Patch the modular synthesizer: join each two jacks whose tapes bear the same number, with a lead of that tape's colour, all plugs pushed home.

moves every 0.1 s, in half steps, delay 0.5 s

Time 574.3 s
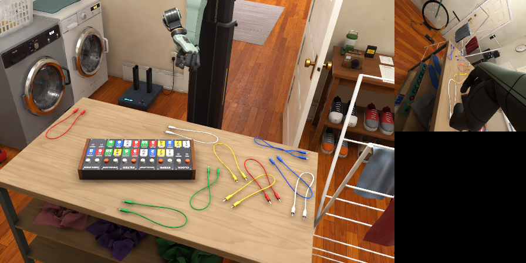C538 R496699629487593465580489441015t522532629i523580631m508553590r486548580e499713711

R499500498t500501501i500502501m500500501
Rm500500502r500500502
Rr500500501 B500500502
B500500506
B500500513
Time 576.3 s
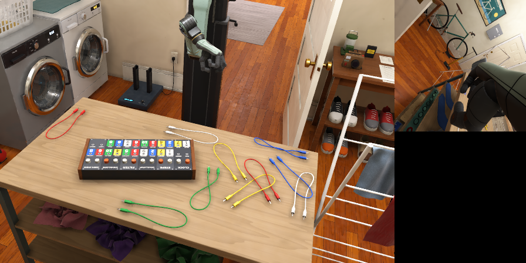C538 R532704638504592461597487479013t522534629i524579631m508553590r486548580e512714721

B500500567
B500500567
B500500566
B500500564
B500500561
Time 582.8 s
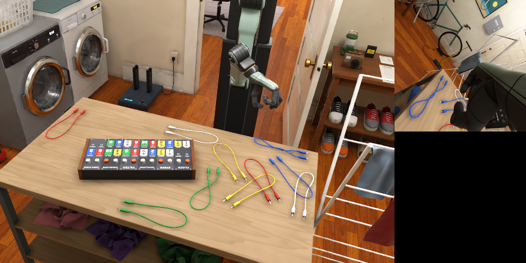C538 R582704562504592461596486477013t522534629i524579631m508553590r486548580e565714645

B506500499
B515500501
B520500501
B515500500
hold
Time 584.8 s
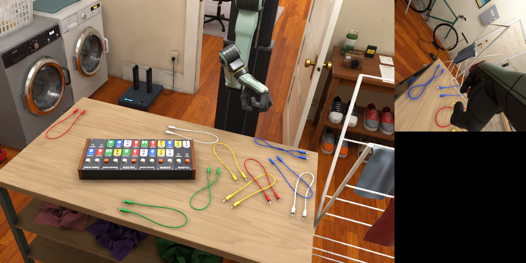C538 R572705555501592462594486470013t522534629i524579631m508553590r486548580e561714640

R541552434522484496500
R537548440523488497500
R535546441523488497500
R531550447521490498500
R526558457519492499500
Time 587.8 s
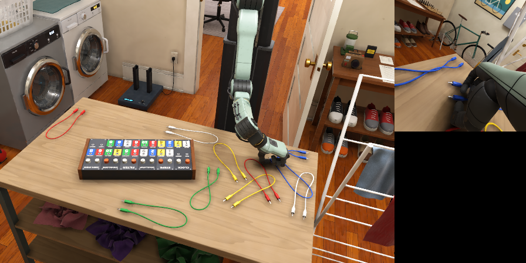C538 R595750528512599509599488502012t522534628i524579631m508553590r486548580e561706603

Rt500504501i500495500
R503504501i501495500
R503502501t500503501i501495500
Ri501495500
Ri500495500
Rt500502500i500495500
Rt500503500i500495500
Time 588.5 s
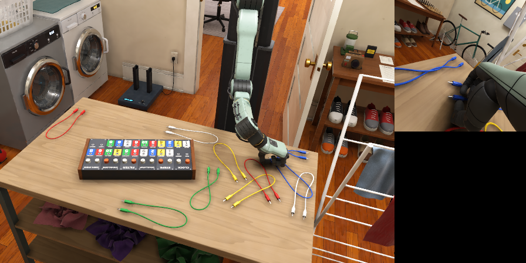C538 R595751528512599509599488502009t522536628i524576631m508553590r486548580e561706603

Rt500499500i500499499
Rt500505498i501494497m500500498r500500498
Rt501511495i502489493m500499496r500500496
Rt502516492i503485491
Rm500500496r500500496
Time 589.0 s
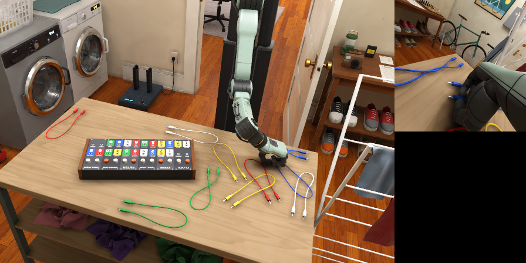C538 R595750528512599509599488502002t522540628i524568631m508553590r486548580e561706603

R500502500t502515493i503485491m500500496r500500497
Rm500500496r500500497
Rm500500496r500501497
Rm500500496r500501497
hold
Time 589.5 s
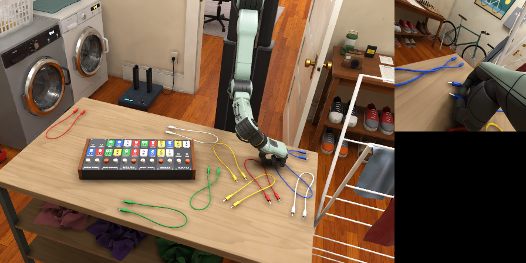C538 R595751528512599509599488502000t523542627i525566630m508552586r486548576e561706603

Rm500500497r500501497
hold
R500488500t503521488i504479486m500501498r500501498
R500464500499502498500t503523487i504478484r500502498
R502436493497504497500t503524487i505477484m500502498
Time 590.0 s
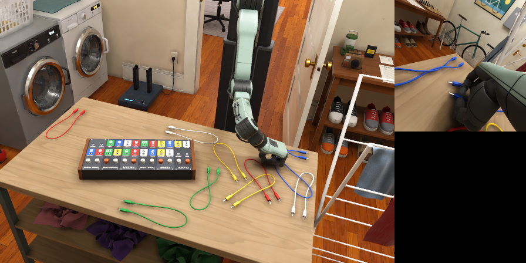C538 R595751528512599509599488502000t523543627i526566630m508552580r486549571e561706603

R505414485497506497500
R512398470496510495500
R518394452497512493500
R521396440497512493500
R522398435494512491500
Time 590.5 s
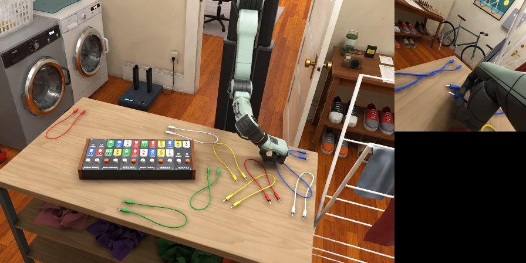C538 R595746528513599508599487501000t523543628i525566630m508553577r486551568e561706603

R524398435493514492500
R524398435491516493500
R523394439490518491500
R519392445490518491500
R516388453490516491500
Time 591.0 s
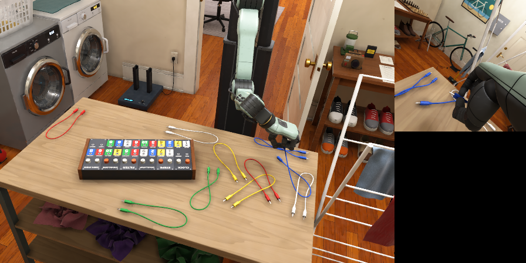C538 R599718516519598502598482491000t523544628i525566631m508554575r486552567e561701593

R514384458490518491500
R512382465488518492500
R511382472488518492500
R508380477489518494500
R506380483489518494500
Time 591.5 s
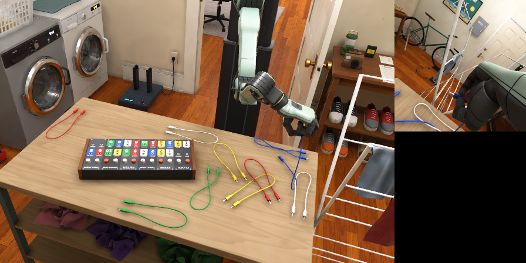C538 R605688499525596491594473478000t523544628i525566631m508554575r486552567e562690578

R506378487489518494500t503523486i506476483
R504376490489518494500
R503376492489516494500
R504378494489516494500
R503378492490516496500
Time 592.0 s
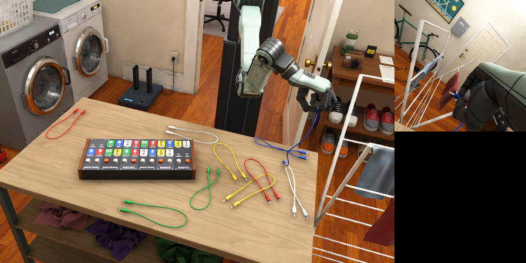C538 R609655490529593477587464466000t523544628i525566631m508554575r486552567e563678566

R502376493490514496500
R502376495490514497500
R503378497490512497500
R502386499490510497500
R500402500493508498500
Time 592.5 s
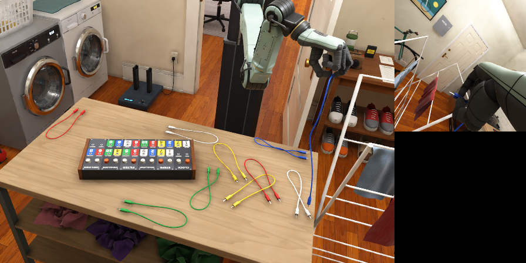C538 R610621487529588463578456456000t523543628i525566631m508554575r486552567e565662555

R500424500496506500500
R500442500497506499500
R500464500497504499500
R500484500
hold
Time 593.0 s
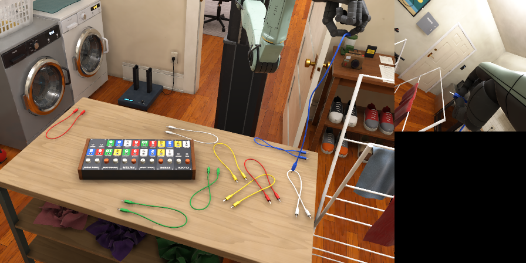C538 R610588485527584453572450452000t523543628i525566631m508554575r486552567e568639546

hold
hold
hold
hold
hold
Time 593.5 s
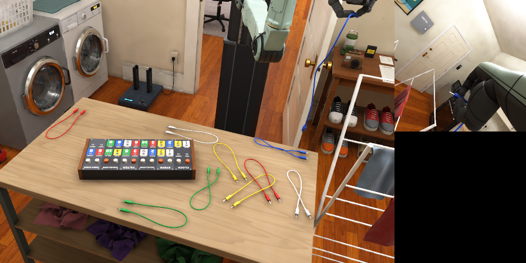C538 R610577485526583451570449450000t523543628i525566631m508554575r486552567e569627544

hold
hold
R500506500
R500518500e500520500
R500534500e500534500
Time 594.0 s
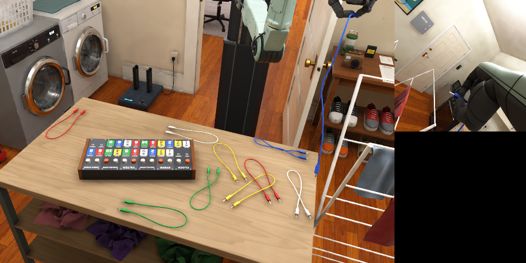C538 R610577485526583451570449450000t523543628i525566631m508554575r486552567e569627544

R500546500e500546500
R500550500e501552502
R500548500e498550501
R500542500e500542500
R498538501e500540500
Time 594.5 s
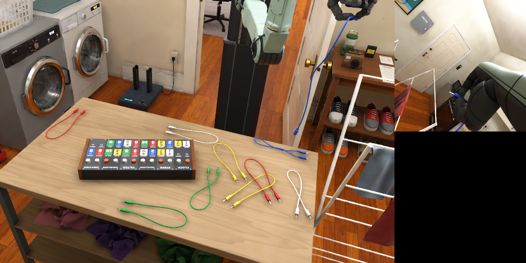C538 R610580485526583451570449450000t523543628i525566631m508554575r486552567e569629544

R498538501e500540500
R500538500e500540500
R500532500e500534500
R501518502e499520498
hold
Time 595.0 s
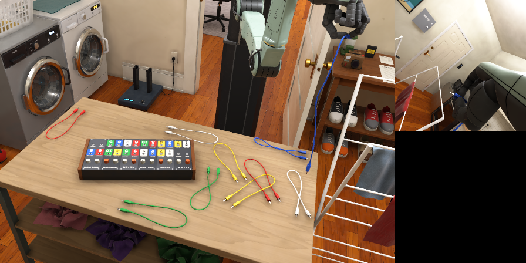C538 R610593485526583451570449450000t523543628i525566631m508554575r486552567e569642544

hold
hold
R500502500
hold
hold
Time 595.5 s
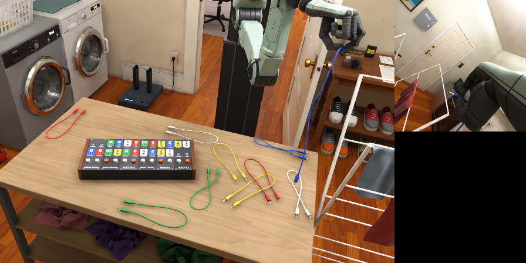C538 R610601485526583451570449450000t523543628i525566631m508554575r486552567e569651544

hold
hold
hold
Ri506476481
R497498499
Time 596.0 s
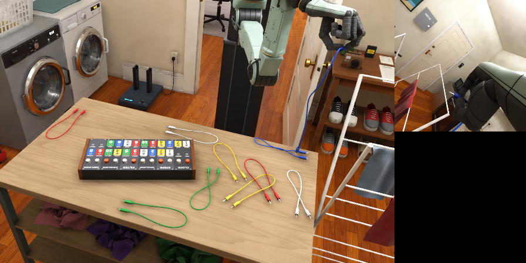C538 R610601485526583451570449450000t523543628i525566631m508554575r486552567e569651544

R493494498498504501500
R485490500497506499500
R476490499496506500500
R464490497494506500500
R455492494494508500500
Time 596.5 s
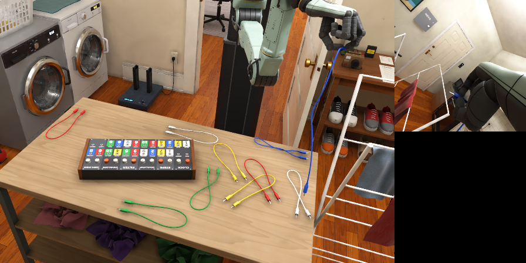C538 R610601485526583451570449450000t523543628i525566631m508554575r486552567e569651544

R446494493496508500500
R437496493496508501500
R430498491496508501500
R423500490496510501500
R416502488496510501500
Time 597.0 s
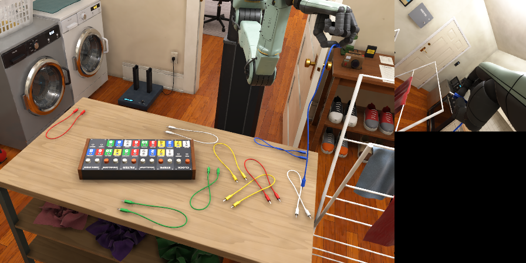C538 R604598484523581446567447449000t523543628i525566631m508554575r486552567e566651543

R409502488499510503500
R402504487501512502500
R400508486501512504500
R398512487503510503500
R395512485505512502500
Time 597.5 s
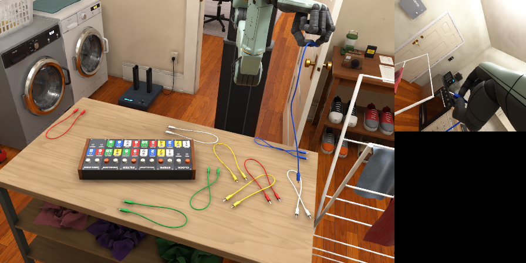C538 R584598481518579441563445445000t523543628i525566631m508554575r486552567e554652544

R393514484508512503500
R395516484510512503500
R395520485512512502500
R397522485513512501500
R399526484515512500500
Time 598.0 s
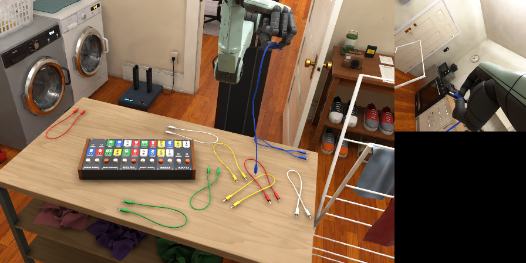C538 R557600477510580441558447438000t523543628i525566631m508554575r486552567e537652547

R402528485515512500500
R407530487517512500500
R413532487519510499500
R421532486518510497500
R427536488518510497500
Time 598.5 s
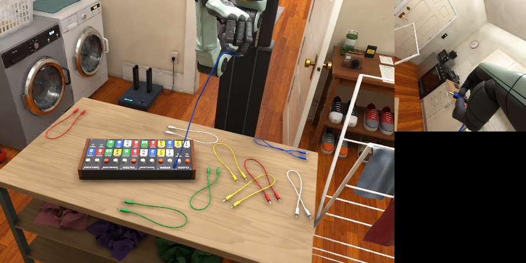C538 R527606473503587450552456427000t523543628i525566631m508554575r486552567e521648552

R435538489516510498500
R444540490516510496500
R456540492516508496500
R463542493516508496500
R472542494514508497500
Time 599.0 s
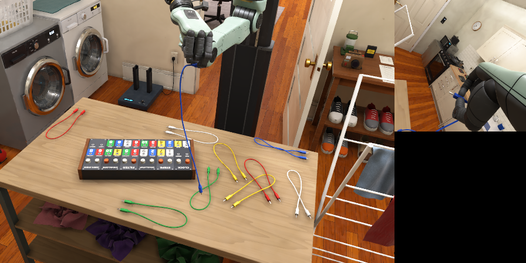C538 R503615470502594466543469415000t523543628i525566631m508554575r486552567e511640556

R483542496510506498500
R487554499507504502500
R486572501502500506500
R476588505498496512500
R462598508496492517500
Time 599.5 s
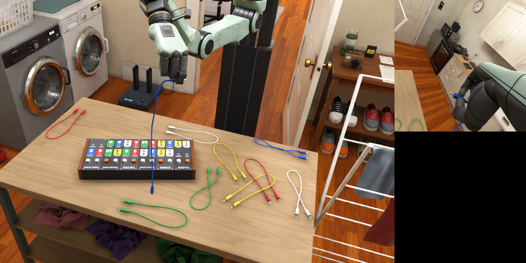C538 R489627468504598481535481408000t523543628i525566631m508554575r486552567e507633559

R447600512495490519500
R434592518494490522500
R424582526494490524500
R418572532493490526500
R414564538491490527500
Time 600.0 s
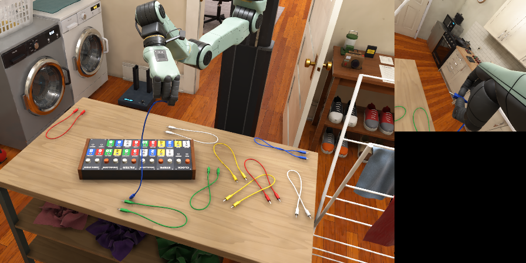C538 R484646469498599484536486408000t523543628i525566631m508554575r486552567e506645560

R412560543491490525500
R411556546491488525500
R409554547489488528500
R411556546489488528500
R413560545489490526500t502523487
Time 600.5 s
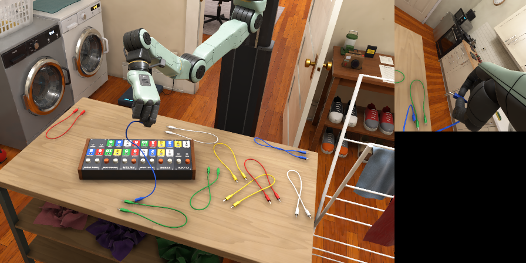C538 R463669475478595477548490413000t523543628i525566631m508554575r486552567e502663567

R414564545488490524500
R416570544487490522500
R436554534490492517500
R470524516
hold
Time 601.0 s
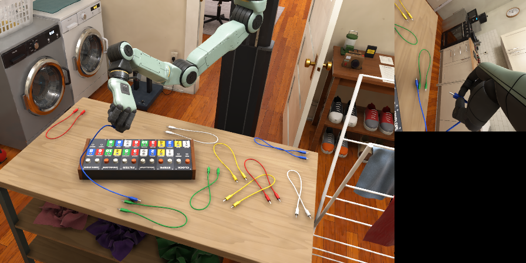C538 R437685487459584464559495420000t523543628i525566631m508554575r486552567e494676580

R506498498501500502500
hold
hold
hold
hold
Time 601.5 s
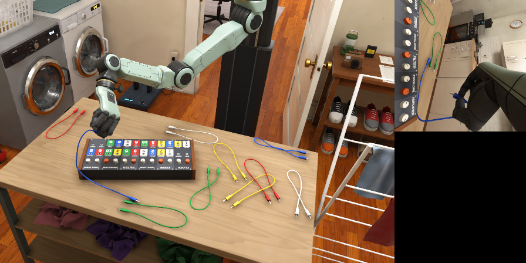C538 R420697495451574455565497424000t523543628i525566631m508554575r486552567e490683590

hold
hold
hold
R465534516497498508500
R433568533493494514500
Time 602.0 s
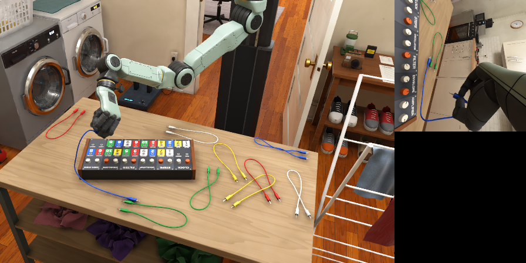C538 R421697495450574455565497424000t523543628i525566631m508554575r486552567e490683590

R424584543491494514500
R430580545492494512500
R454574546495496509500
R479564545
R495554536
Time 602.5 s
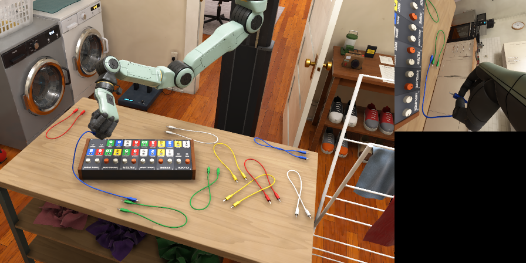C538 R416702497448571453566499425000t523543628i525566631m508554575r486552567e490684591

R499540524
R500522511
hold
hold
hold
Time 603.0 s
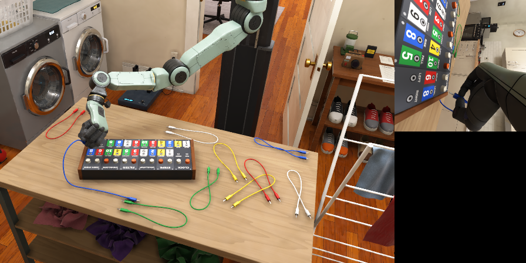C538 R403721509445565447569500428000t523543628i525566631m508554575r486552567e485686600

hold
R501502502487500511500
R504506505475500523500
R506510509470502527500
R505508507468502528500
R507512506468500528500
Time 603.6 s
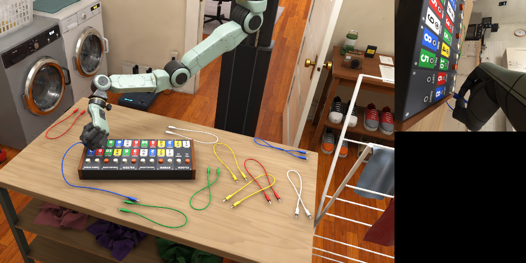C538 R403725511445565448569500428000t523543628i525566631m508554575r486552567e486689602

R507514506472500526500
R504512505482500516500
R501508502493500505500
R500508500
R500510500
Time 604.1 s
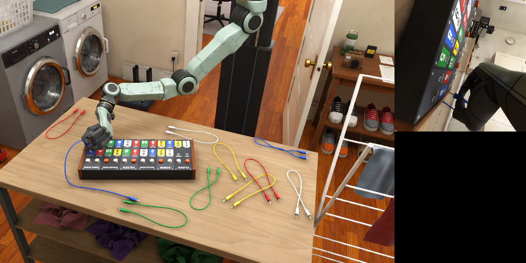C538 R404726512434538436569497427000t523543628i525566631m508554575r486552567e494703608

R500508500
R500506500
R500506500
hold
hold
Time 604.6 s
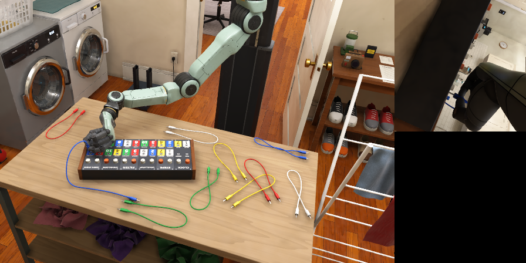C538 R404728512431524432569496428000t523543628i525566631m508554575r486552567e498708611

hold
hold
hold
hold
hold
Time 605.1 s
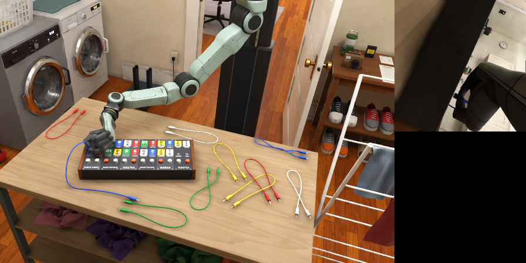C538 R404729512431524432569496428000t522544628i525566631m508554575r486552567e498708611

R503504503
R507506506
R504512505
R501518504
R501524504500500500500
R501524504
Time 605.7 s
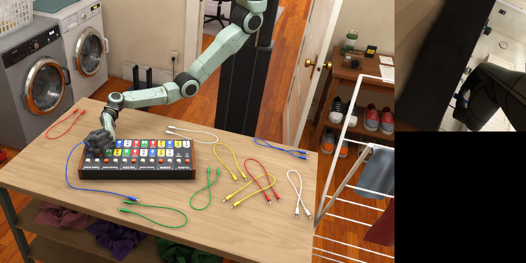C538 R404730512431524432569496428000t522544628i525566631m508554575r486552567e498708611

R501526504
R499526503
hold
hold
R501520502
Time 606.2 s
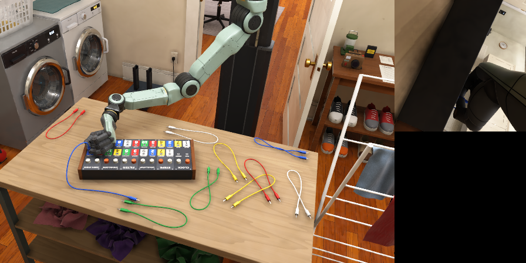C538 R405731513430523432569496428000t521544628i525566631m508554575r486552567e498708612

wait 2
R500508500t503512494i503486491
R500500500500500500500t501500500i500499500
R500498500t500499500i500501500
hold
Rt499499500
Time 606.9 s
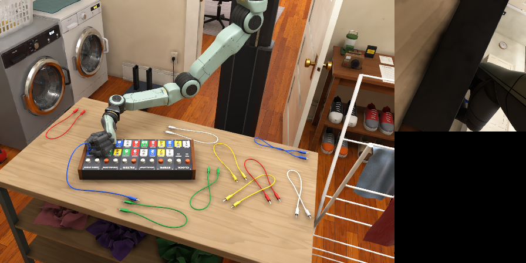C538 R405732513430523432569496428000t520544628i525566631m508554575r486552567e498708612

Ri500501500
Rt499495500i499505500m500500501r500500501
Rt501491500i499511499m500499506r500498505
Rt502488501i499513498m500499507r500499506
R500500500t502494500i499507499m500500507r500499506
Rt501500500i500501500m500500507r500499506
Rm500500506r500499505
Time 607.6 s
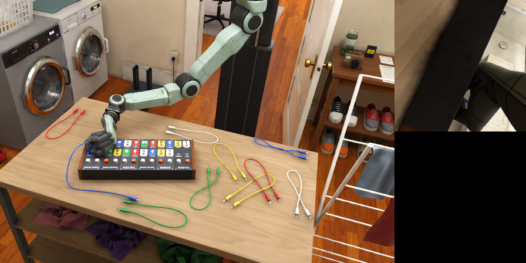C538 R405732513430523432569496428000t520542628i524568631m508554575r486552567e499709612

Rm500499505r500498505
hold
R503496503
R517480515m500500501
R527462530
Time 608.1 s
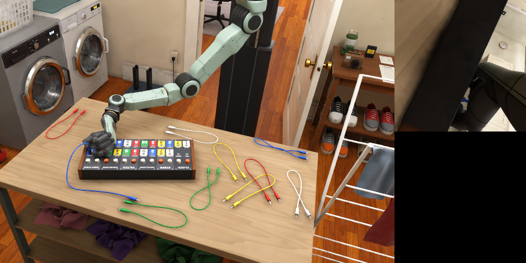C538 R405732513430523432569496428017t522531629i523581630m508553583r486551574e498709612

R524450544500504496500
R513448555502510488500
R492468568505518474500
R471494578507528463500
R464506577506534457500
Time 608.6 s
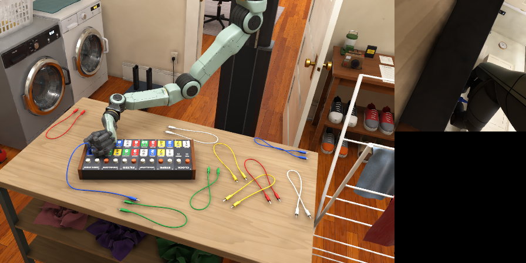C538 R406730514430523432569496428013t522534629i523579630m508552589r486548579e500711613

R465506570506536455500
R469504564504536455500
R472504559503538458500
R474504553499540460500
R473504552497542460500
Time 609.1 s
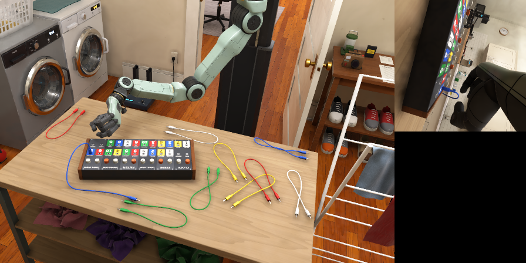C538 R408721529428535441560489421013t522534629i523579630m508553589r486548579e506718621

R475506551495544461500
R476504548494544464500
R476504548492546464500
R475504546491546467500
R477504546488548470500
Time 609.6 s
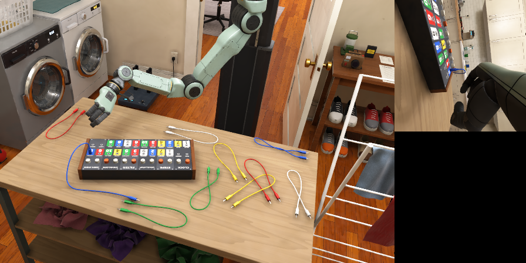C538 R398725550434569469517474405013t522534629i523579630m508553589r486548579e504717624

R478506547488550470500
R479506549487550473500
R478506547486550475500
R478506547485550478500
R477506550486552480500
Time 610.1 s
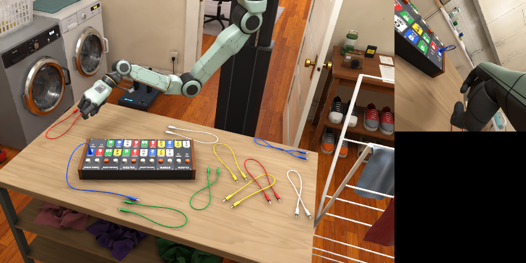C538 R392727564454588488466470411013t522534629i523579630m508553589r486548580e501715625

R478506552484552482500
R478506552484552487500
R476506554485554489500
R476506559483554490500
R475508562484554491500
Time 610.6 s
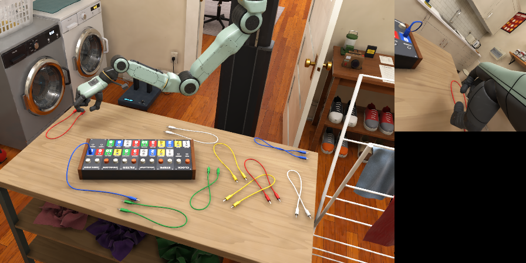C538 R386729578473596493423474442013t522534629i523579630m508553589r486548580e499714626

R474514564486552493500
R475522562487546494500
R479532551490536497500
R488540530496520500500
R497544510
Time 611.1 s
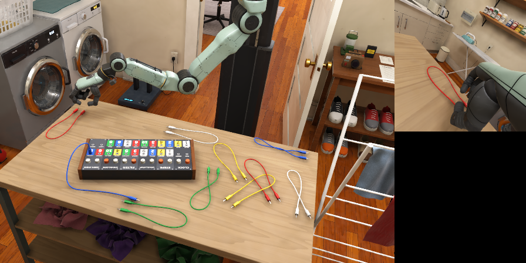C538 R380731593482598487402481491013t522534629i523579630m508553589r486548580e497713628

R500528500
hold
hold
hold
R500518485501504497500
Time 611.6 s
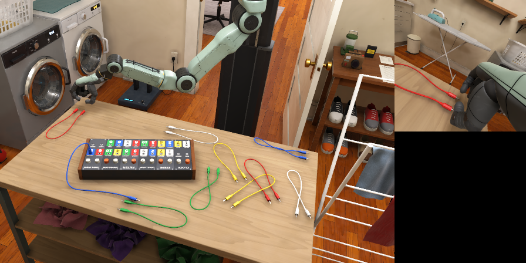C538 R374737607482597483405487528013t522534629i523579630m508553589r486548580e496712630

R500532472
R498532473500502500500
R497524482
R497518493
R499514496
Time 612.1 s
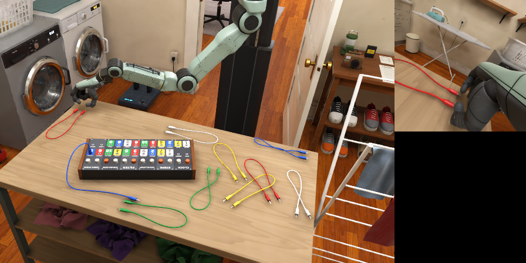C538 R374742607481597484405487530013t522534629i523579630m508553589r486548579e496713630

R499510498
R500506500
R500506500
hold
hold
